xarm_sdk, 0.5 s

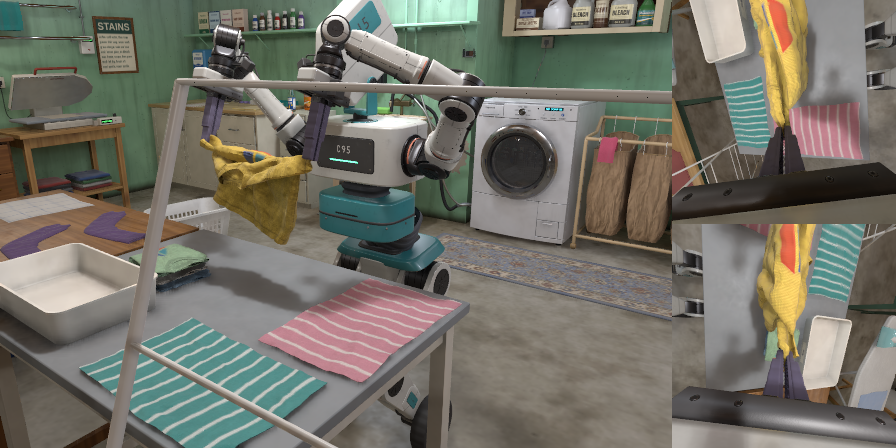R 481 -170 346, 34 0 -94, 94 -2 34, 4. L 486 178 348, 34 -1 -94, -94 1 -34, 4. Base. Camera 1339 941 553, -74 -60 -30, -63 78 -1
right.set_servo_cartesian([481.2, -170.1, 346.5, 160.2, -0.5, 89.2])
right.set_gripper_position(26)
left.set_servo_cartesian([486.4, 178.4, 347.8, -160.1, -0.1, -90.6])
left.set_gripper_position(26)
base.move(0.0, 0.0, 0.0)

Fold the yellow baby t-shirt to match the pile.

right.set_servo_cartesian([481.7, -171.4, 346.6, 160.2, -0.4, 89.1])
right.set_gripper_position(14)
left.set_servo_cartesian([486.5, 179.1, 348.3, -160.2, -0.1, -90.7])
left.set_gripper_position(11)
base.move(-0.1, 0.0, 0.0)
